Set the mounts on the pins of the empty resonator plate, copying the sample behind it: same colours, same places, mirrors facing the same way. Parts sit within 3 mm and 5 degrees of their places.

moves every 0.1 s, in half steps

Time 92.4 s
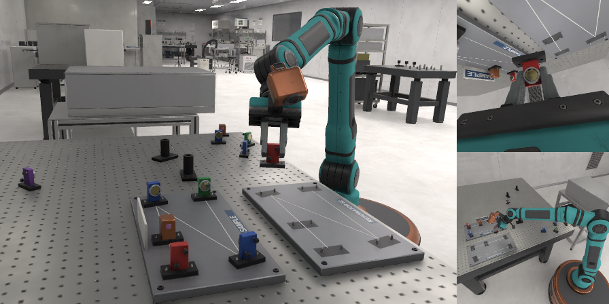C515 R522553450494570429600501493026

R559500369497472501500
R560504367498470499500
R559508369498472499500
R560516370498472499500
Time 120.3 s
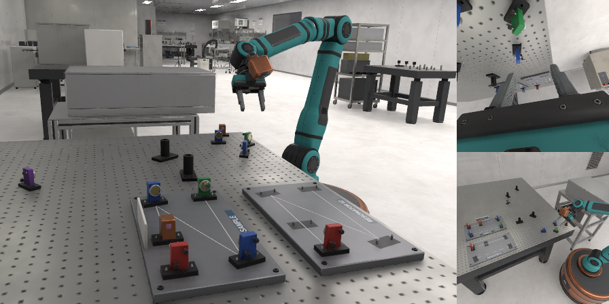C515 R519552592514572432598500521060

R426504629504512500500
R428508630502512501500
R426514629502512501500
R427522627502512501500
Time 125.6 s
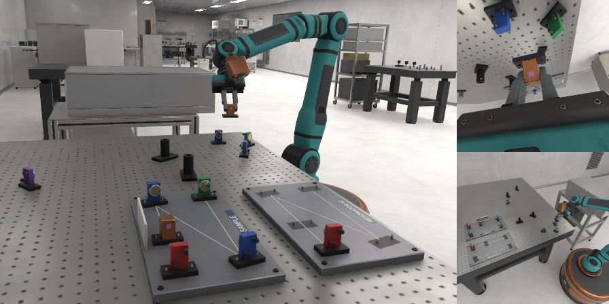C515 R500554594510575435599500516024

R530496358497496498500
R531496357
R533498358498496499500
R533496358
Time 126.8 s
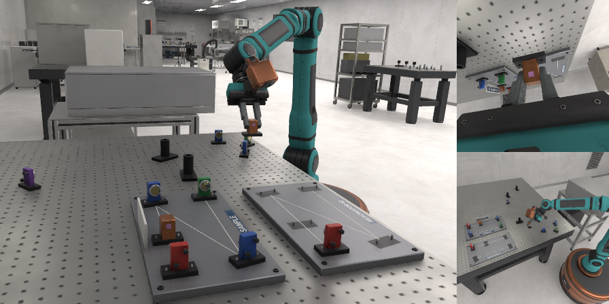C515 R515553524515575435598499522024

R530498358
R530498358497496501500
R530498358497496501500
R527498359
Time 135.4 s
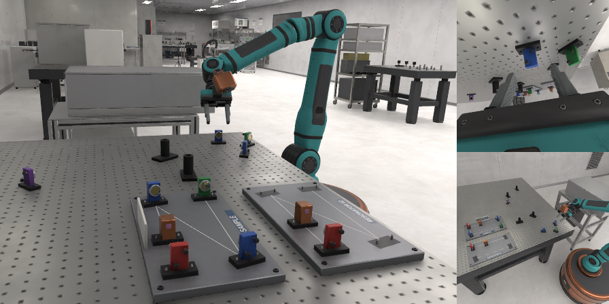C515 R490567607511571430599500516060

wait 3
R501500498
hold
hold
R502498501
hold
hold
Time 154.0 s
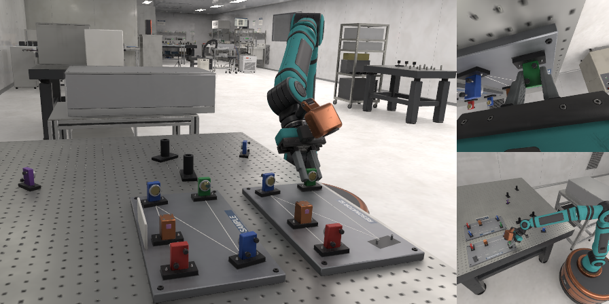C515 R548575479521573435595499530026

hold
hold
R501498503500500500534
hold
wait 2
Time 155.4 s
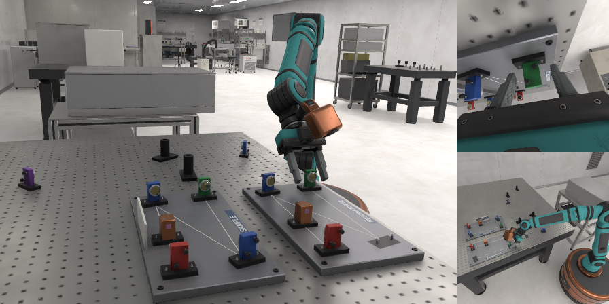C515 R548574479521574436595499530060

R488402530500484500500
R476396558500472500500
R460412590500462500500
R446434612500456500500
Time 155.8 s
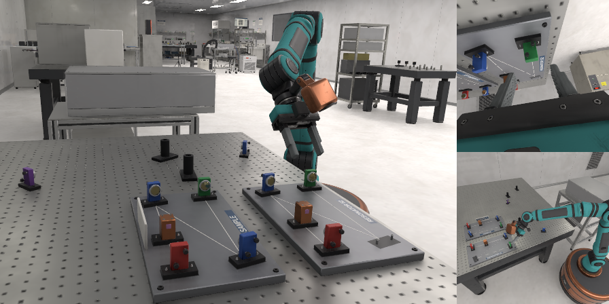C515 R546561484527574438592499539060

R441458628500454500500
R437472635500452500500
R434482638500452500500
R433490640500452500500
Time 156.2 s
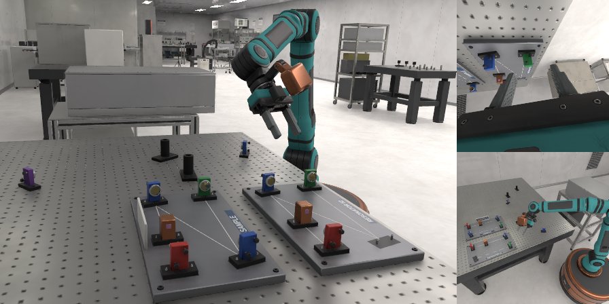C515 R535553507543574448577500564060

R433496640502454501500
R435498641502454501500
R434502643503454499500
R432506642503452499500
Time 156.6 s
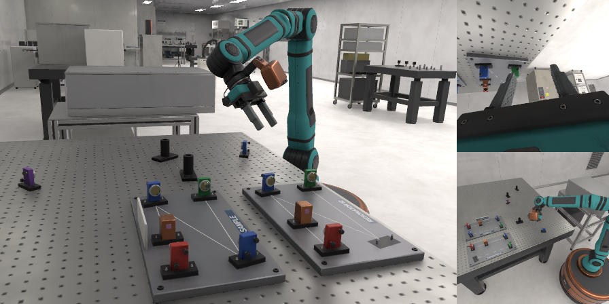C515 R524553529555574460558501581060

R432512642503452499500
R433522640502452501500
R436536632502454501500
R442550622502456501500
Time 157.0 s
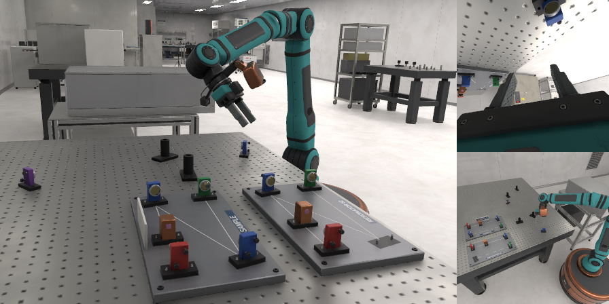C515 R514555549562574474538501593060

R456562593502462501500
R472564563503468499500
R486548534503480499500
R495528516
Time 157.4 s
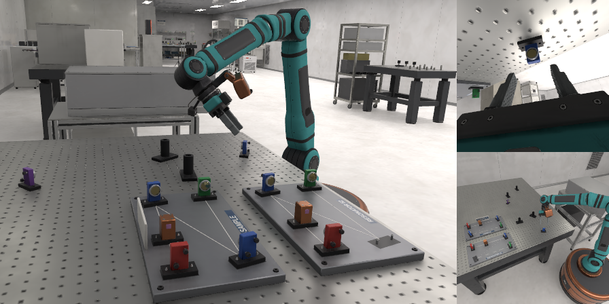C515 R507565564566574487518501598060

hold
hold
hold
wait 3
R503498499
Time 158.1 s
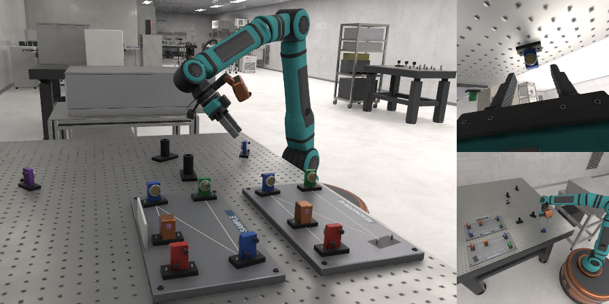C515 R507567565566574490515500599060

hold
hold
hold
hold
R510506499
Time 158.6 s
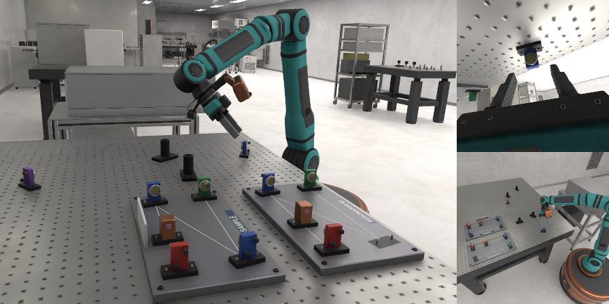C515 R507567565566574490515500599060

R520516498
R533526497500498500500
R536534495
R534538495
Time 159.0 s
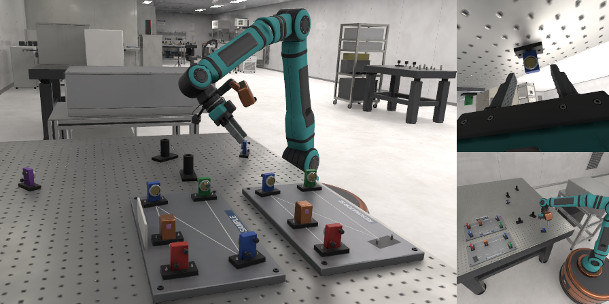C515 R511572564566574490515500599060

R527538495
R517534499
R509526501
hold
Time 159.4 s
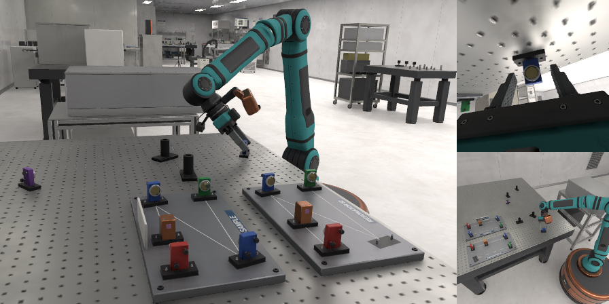C515 R514577563567574491514500599060

R502506501
hold
R502498501499500502460
R502498501499500502460
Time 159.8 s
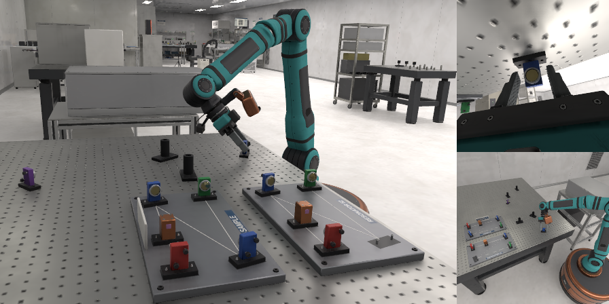C515 R514578563566574490515500599037

R501498503500500500460
R501498503500500500474
hold
hold
R501476498
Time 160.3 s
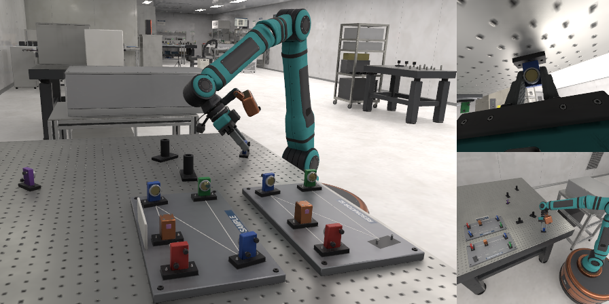C515 R514578563566574490515500599026

R503450495500504500500
R507418481500510500500
R514400462500516500500
R526398432500518500500
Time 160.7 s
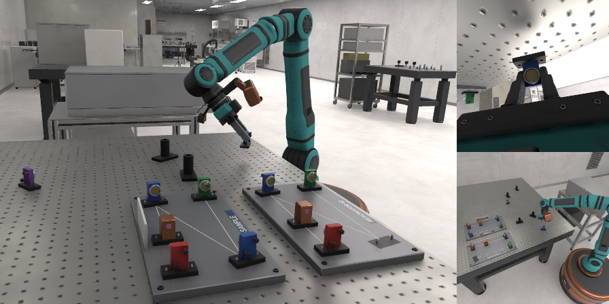C515 R515570562566574488518500598026

R537412403498520499500
R546432382498522499500
R550450371498524499500
R552466365498524499500
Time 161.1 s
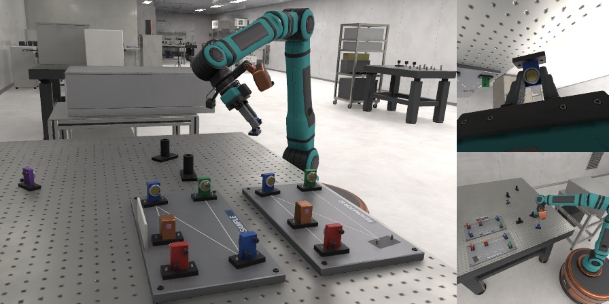C515 R521556543564575480530499595026

R554478361498524499500
R555488360497522498500
R555494360497522498500
R554496361498524499500
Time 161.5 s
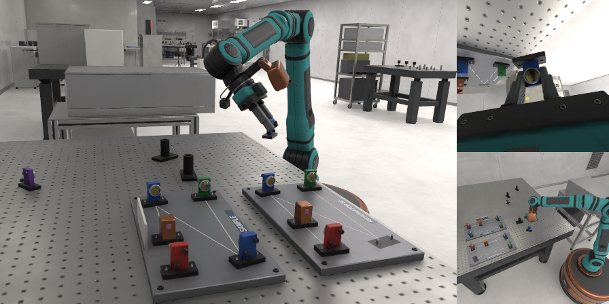C515 R530553520561574472542499591026

R552498360498524499500
R552498360497524501500
R552498360497524501500
R552498360497524501500
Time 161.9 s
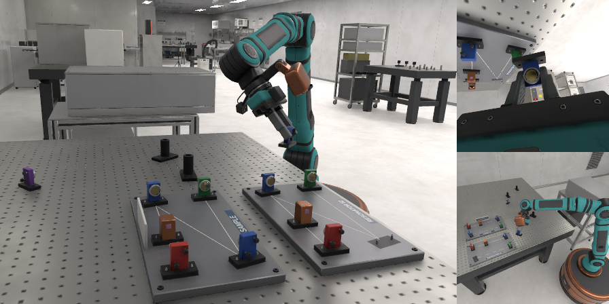C515 R539553497557574465554499584026

R552496360497524498500
R552498360497522498500
R552498360497522498500
R551498362497522501500
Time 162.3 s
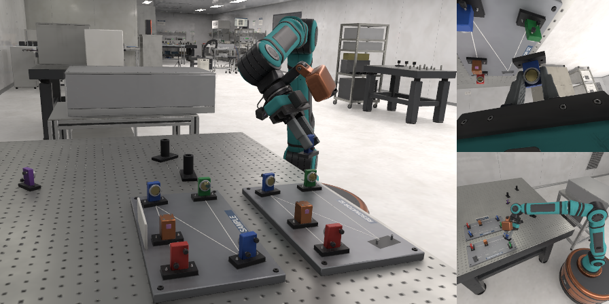C515 R547553474552574458564499577026

R549498361497524501500
R549498361497524501500
R551500362498524499500
R551504362498524499500
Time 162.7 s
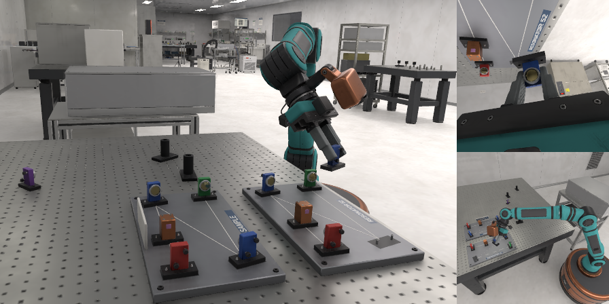C515 R555553451546574451573499568026

R551508362497522501500
R550514364497522501500
R549524365497522501500
R544540377498522499500
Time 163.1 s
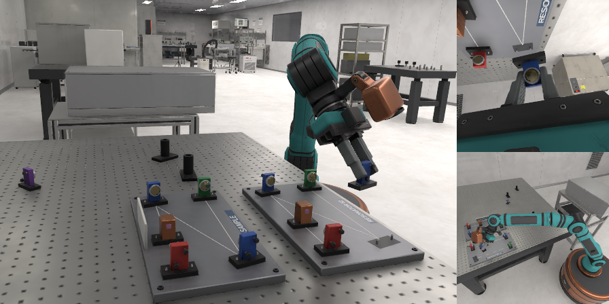C515 R564555428539574446581499558026

R536556393497522501500
R525564426496518500500
R515560457497512501500
R505542484
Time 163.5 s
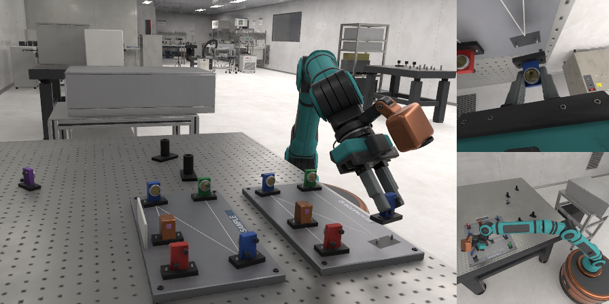C515 R569565414534574441587500549026

hold
hold
hold
hold
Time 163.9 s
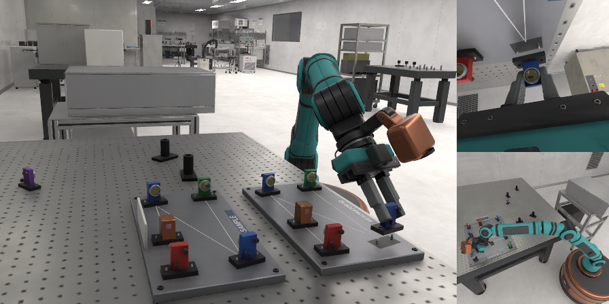C515 R569568413533574441587500549026

hold
hold
R498494503
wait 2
R500504504498502499500
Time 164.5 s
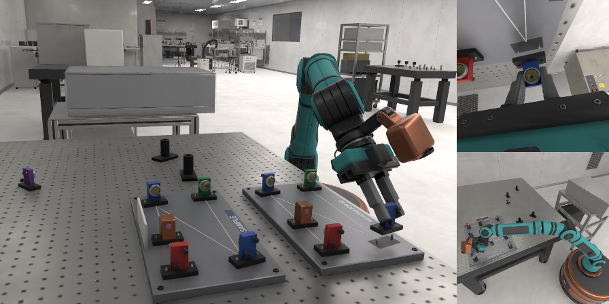C515 R569568413533574441587500549026

R499514506
R499520506
R498522503
R498520503
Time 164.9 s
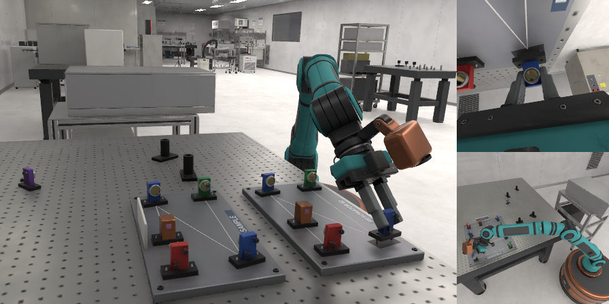C515 R569572413533573440588500548026

R499520502
hold
hold
R500498504
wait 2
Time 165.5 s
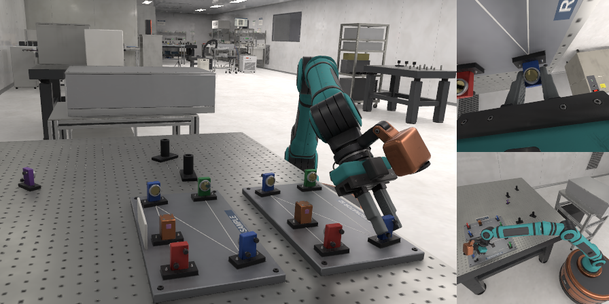C515 R569574413533573440588500548026

hold
R501498503500500500534
hold
hold
hold
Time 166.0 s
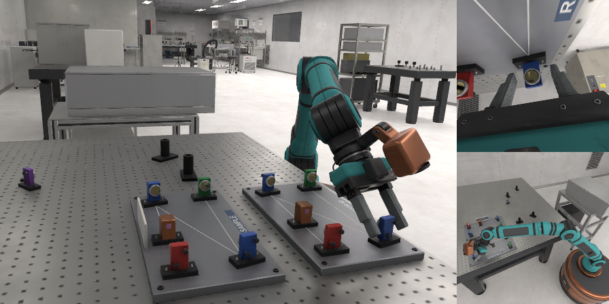C515 R569575413533573440588500548060

hold
hold
R499480502
R499450502
R498416511500504500500
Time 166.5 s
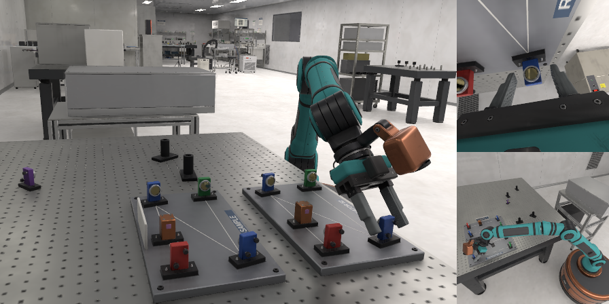C515 R569573413533573440588500548060

R500388523500512500500
R501384550500520500500
R505396579500524500500
R505418605500526500500
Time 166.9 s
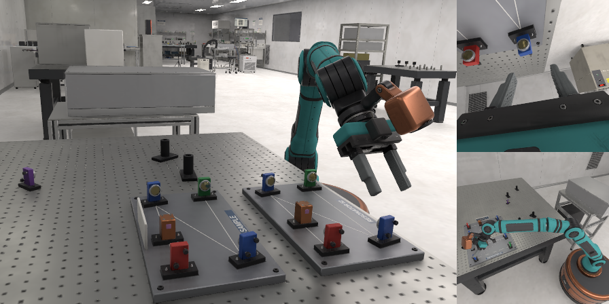C515 R569556419528573438592500540060

R504442621500526500500
R504460618500524500500
R504476602502520501500
R504486573502514501500
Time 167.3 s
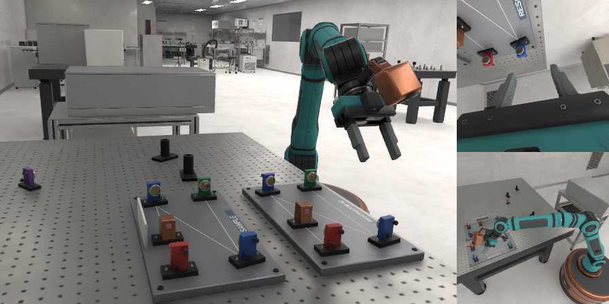C515 R570548438519573434596499527060

R502494542
hold
R500496507
hold
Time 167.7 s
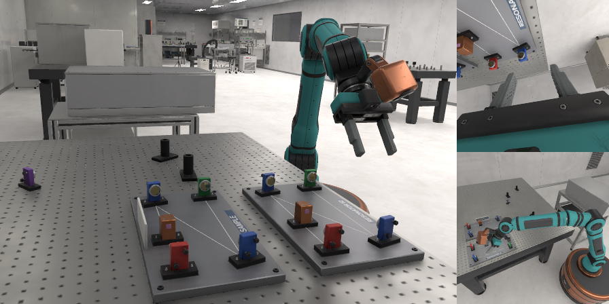C515 R570548442516573434597500524060

hold
hold
hold
hold
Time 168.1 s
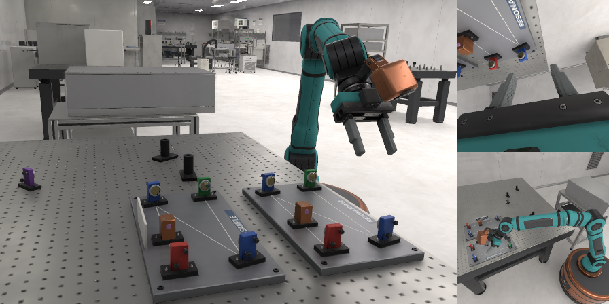C515 R570547443516574434597500524060

hold
hold
hold
hold
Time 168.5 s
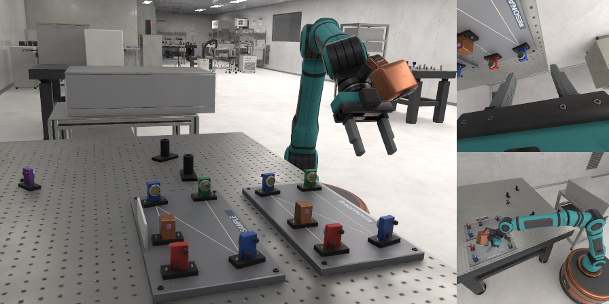C515 R570547443516574434597500524060

done
